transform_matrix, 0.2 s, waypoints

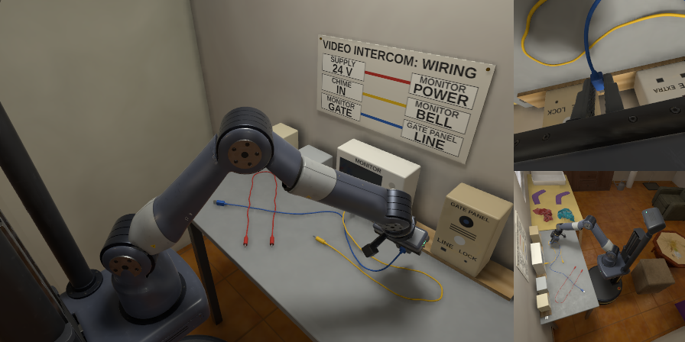R 598 -346 93, 50 3 -87, -7 100 0, 15. Base. Camera -36 -611 768, 49 66 -56, 77 -64 -8
matrix: -0.864 -0.072 0.498 0.598 -0.064 0.997 0.033 -0.346 -0.499 -0.003 -0.867 0.093; gripper: 0.015
base: 0.000 0.000 0.000

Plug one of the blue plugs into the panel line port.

matrix: -0.864 -0.002 0.504 0.629 -0.006 1.000 -0.006 -0.386 -0.504 -0.008 -0.864 0.075; gripper: 0.000
